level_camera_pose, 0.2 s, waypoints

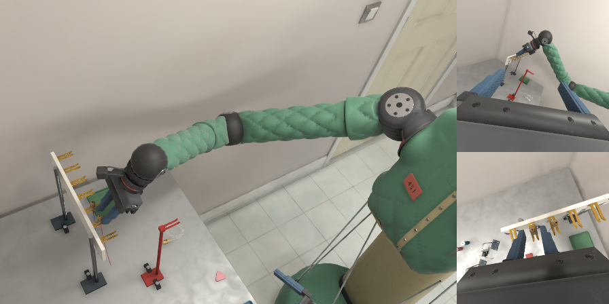R -145 1083 628, -50 82 -26, -46 0 89, 30. L 236 969 391, -74 11 66, 63 -23 74, 110. Camera 1419, 13 77 62, 99 -16 0
R464771407450582474454500589030 L559742348426511566563477574110

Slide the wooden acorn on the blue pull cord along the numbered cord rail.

R466766410 L559742348426511566563478574110
